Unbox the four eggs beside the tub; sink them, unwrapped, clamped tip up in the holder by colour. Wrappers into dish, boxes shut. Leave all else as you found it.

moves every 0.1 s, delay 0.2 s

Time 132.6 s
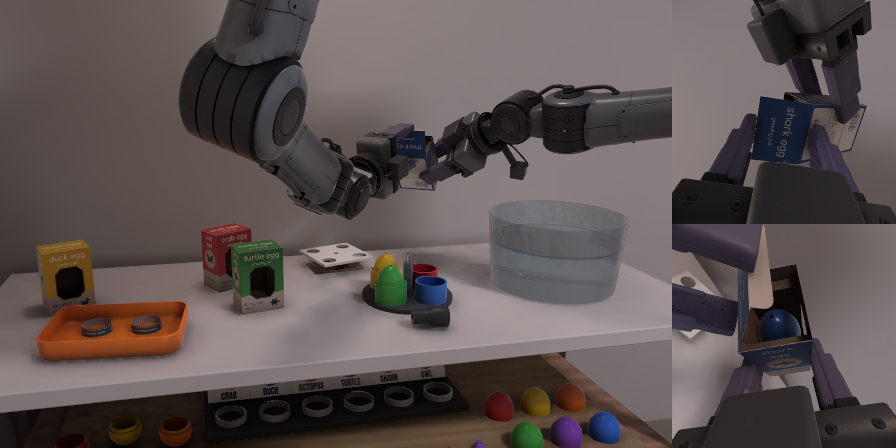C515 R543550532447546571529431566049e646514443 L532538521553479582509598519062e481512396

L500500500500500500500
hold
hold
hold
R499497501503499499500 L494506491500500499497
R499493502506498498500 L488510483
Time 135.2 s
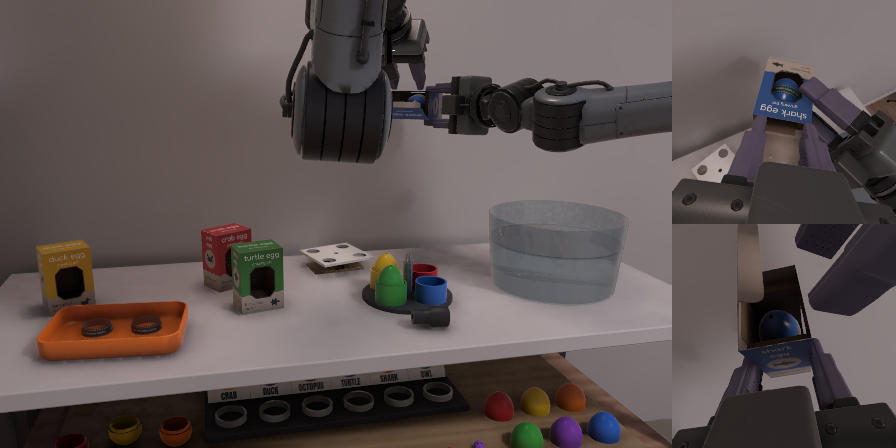C515 R544523539452506588503400508048e646512449 L532512524530561574593500462036e502516410

L497514490512500495497
R500500499501500500500 L496512491517500492500
L497510497518500493497
R500500500501500500500 L500509503516499494500
L502510507511499496497
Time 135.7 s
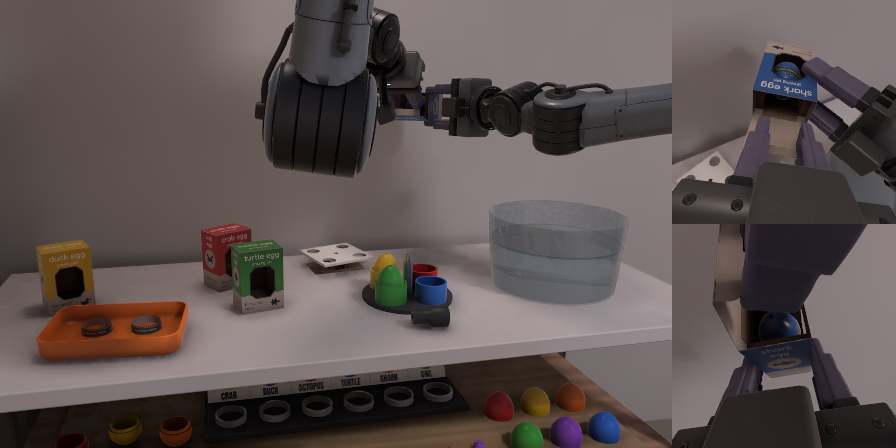C515 R544523538452504588502400505048e646512449 L531521520535545582592499461027e498516392

R500500500501500499500 L503510507507500497500
L503505508508500497497
R500499500501500500500 L504500508511500495500
R500500500501500500500 L505496509517500493497
R500500500 L504493508520500492500
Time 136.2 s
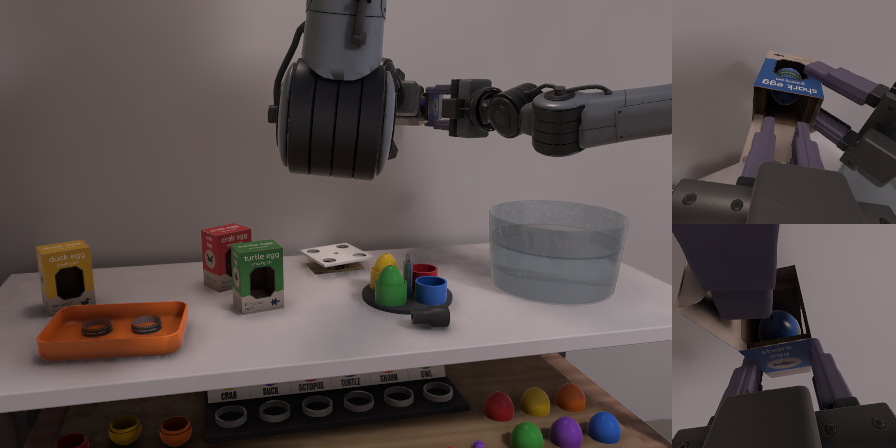C515 R545523539453503588501400503048e646512449 L532525524537525589592500462021e502516386

L502495504513500494500
L500498501505500498500
hold
hold
R500500499503500499500 L502502506502500499500
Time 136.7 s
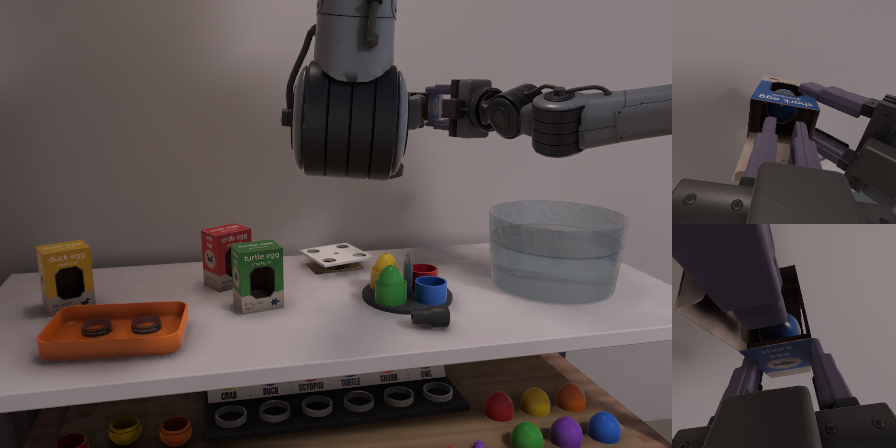C515 R544523538453502588501400503048e646512449 L534523526538501592592500462018e504516387

R501499499506500497500 L505504513506500497500
R501499500511500495500 L507504516511500495500
R501497500516500494500 L506503514515500494500
R499492496520500492500 L503497506519500492500
R498483492523500491500 L500490497523500490500
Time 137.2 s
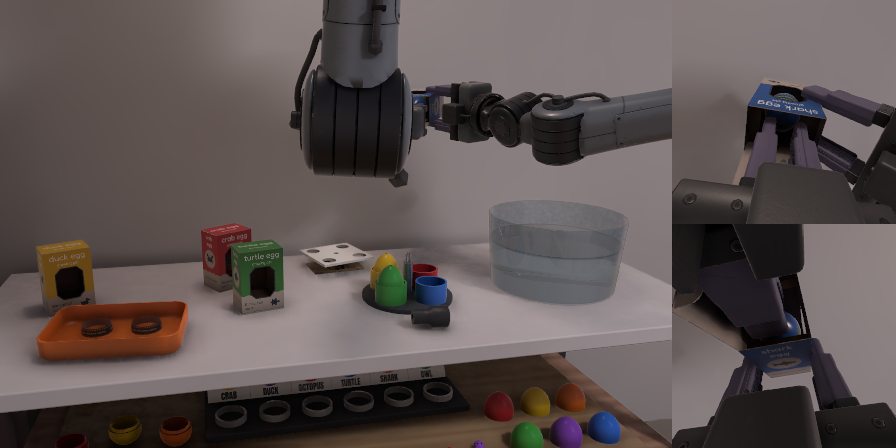C515 R545523538453494588495401490048e646512449 L536525532538488592592500462018e506517392

R496473487526500490500 L498481490526500489500
R495466483527500489500 L497473487528500489500
R495464482527500489500 L498469486527500489500
R496466483526500489500e508492517 L498471486526500489500
R496471485523500491500e507491518 L496478485523500490500
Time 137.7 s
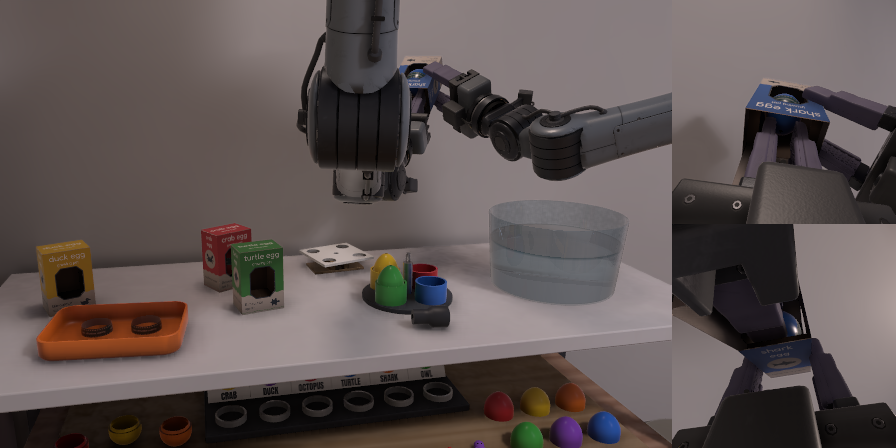C515 R543510532448464578478418447048e645511453 L535515528531442575592500462018e507517402

R497478488519500493500 L494487484519500492500
R497488492511500496500 L494500485512500495500
R499497498 L495511488504500498500
R500502502498500501500 L497514491498500501497
R501507504494499502500 L498513495494500503500
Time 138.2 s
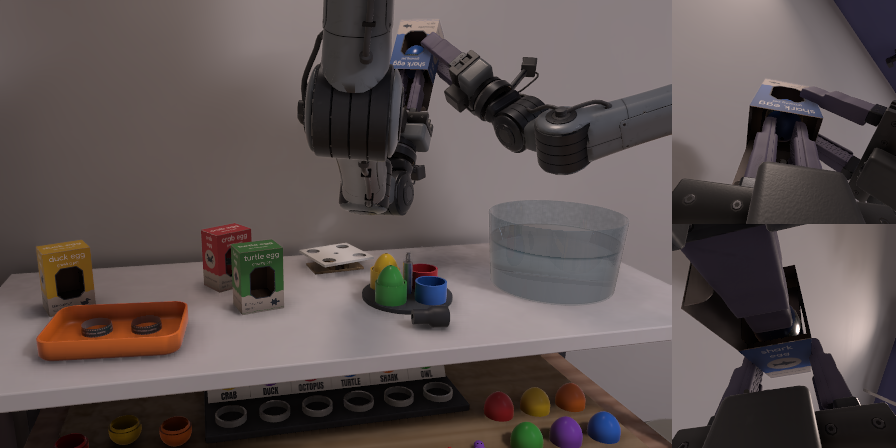C515 R541498525443448563468443424048e648508460 L533508521522417552592500462018e506516413

R502514507488499505500 L498512499488500505500
R503521511482500507500 L499513502483500507500
R503528514476501510500 L500516505477500510500
R505533517471500512500 L501518508471500512500
R505534518469500512500 L501517509469500513500
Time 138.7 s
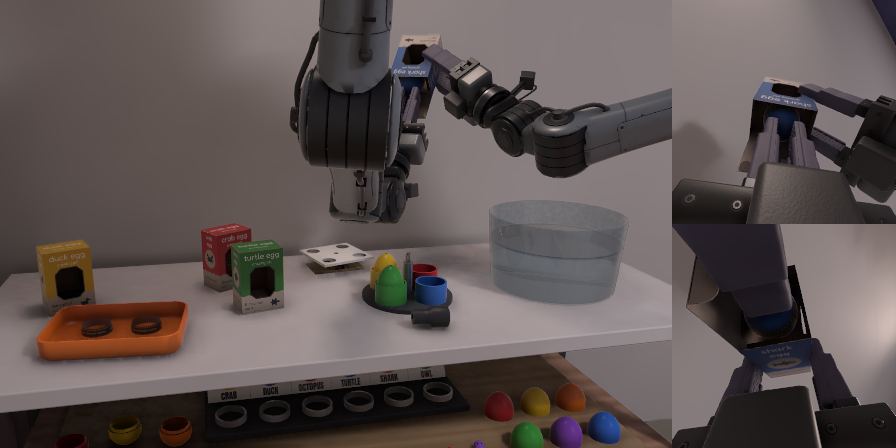C515 R542505529446458573474426438048e647509457 L532517519528432568592500462015e505517403

R505532516470500512500 L501515509470500512500
R503525513474500511500 L500510508474500511500
R502517508480500508500 L500505505479500509500
R501508504486500505500 L500501503485500506500
R501503501492500503500 L500499501491500503527
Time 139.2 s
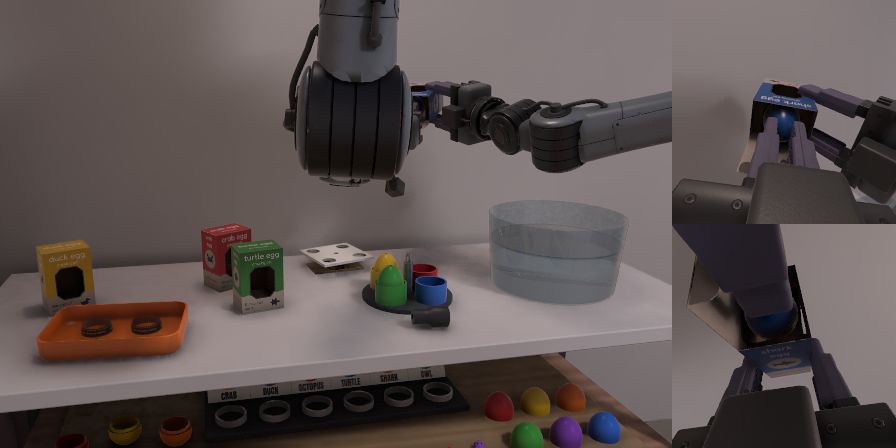C515 R544521537452487587493402482048e645512450 L533523524538478590592500462015e505516387

R500500500496500502500
L500500500499500501500
hold
hold
hold
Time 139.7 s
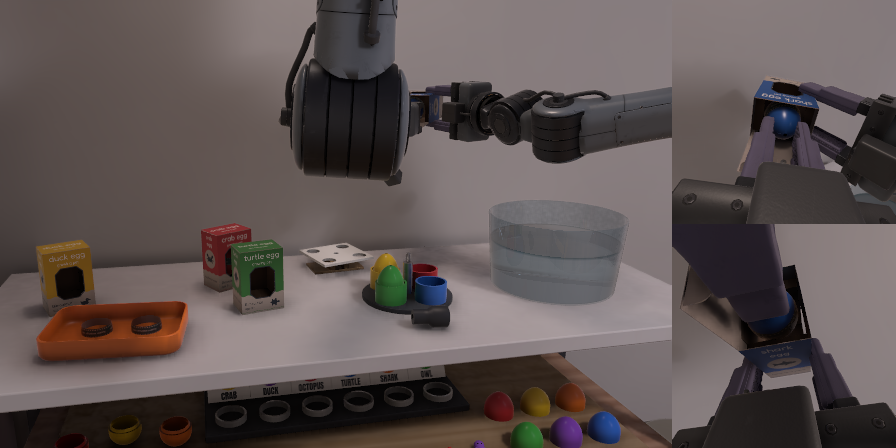C515 R544523538452498588498400497048e646512449 L533523524538495592592500462029e504516385

R500500500501500499500 L501500501501500499500
R500499500505500498500 L502502504505500498500
R500498500509500497500 L504504508508500497500
R500497499509500496500 L504503509509500496500
R500496499509500496500 L503501507509500496500
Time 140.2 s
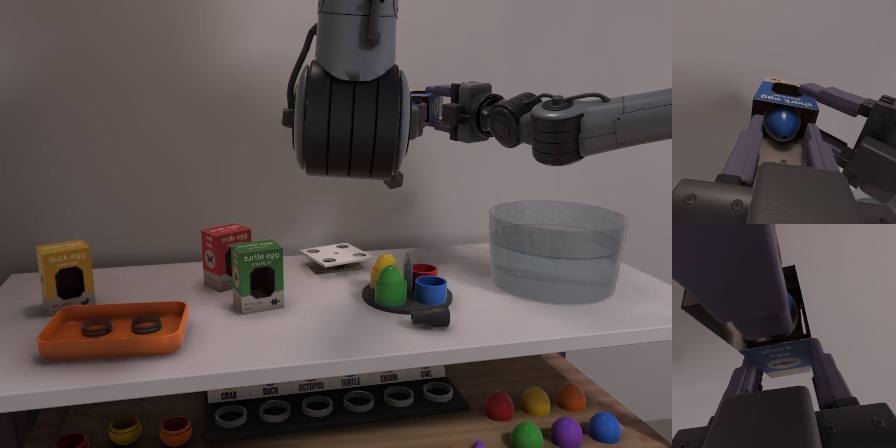C515 R545523538452494588496400491048e646512449 L533524525538490592592500462042e505516386

R500495498508500497500 L502498504508500497500
R499493497506500498500 L501496502506500497497
hold
R500498499501500499500 L501499500501500500500
hold
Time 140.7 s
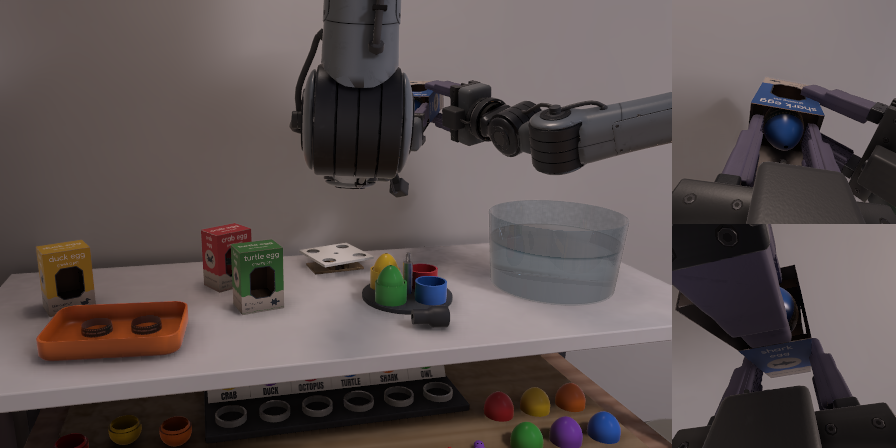C515 R544520537452485586491403478048e645512450 L534524528537475589592500462042e506517392

R500500500 L500500500500500500497
hold
L500500500500500500497
L500500500
L500500500500500500497
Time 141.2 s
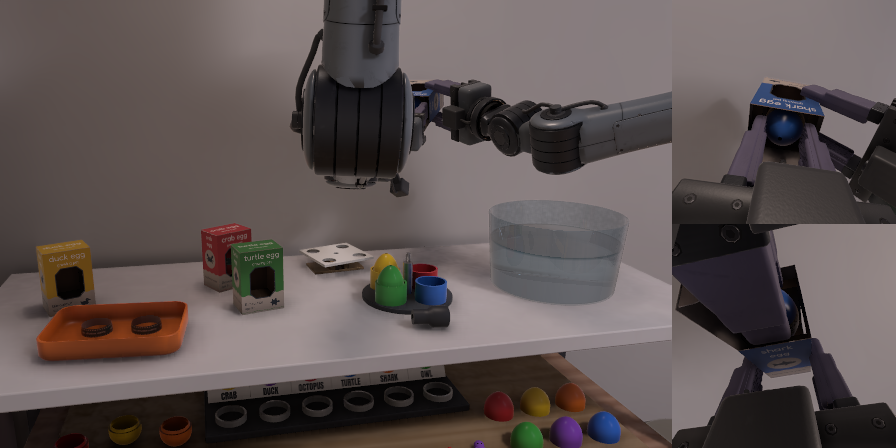C515 R544520537452485586490403477048e645512450 L534523528537474589592500462036e506517392

hold
L500500500500500500497
hold
L500500500500500500497
hold
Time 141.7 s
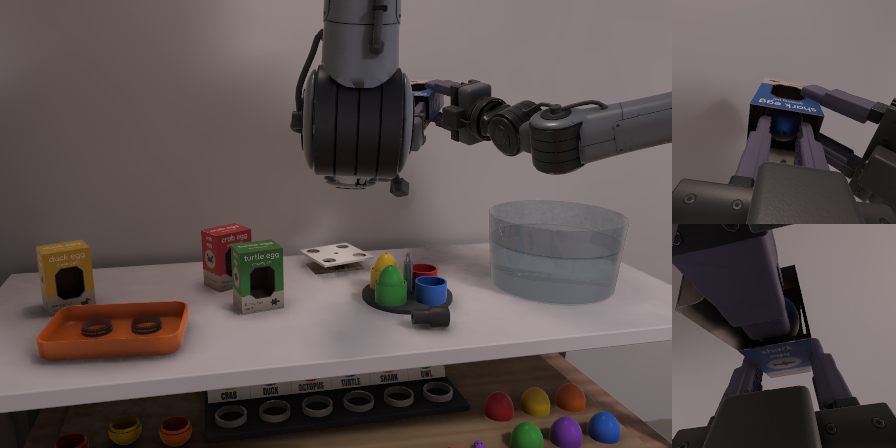C515 R544520537452485586490403477048e645512450 L535523528537474589592500462028e506517392

L500500500500500500497
hold
L500500500500500500497
hold
L500500500500500500497
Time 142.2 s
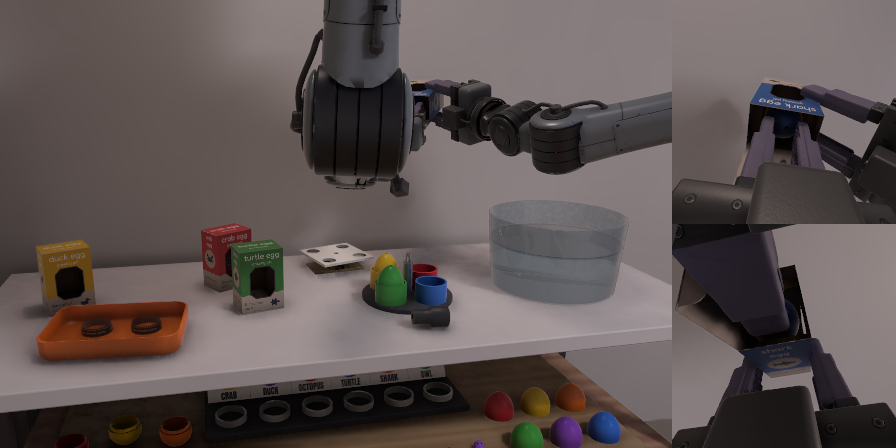C515 R544520537452485586490403477048e645512450 L535523528537474589592500462019e506517392

hold
L500500500500500500497
hold
L500500500500500500497
hold
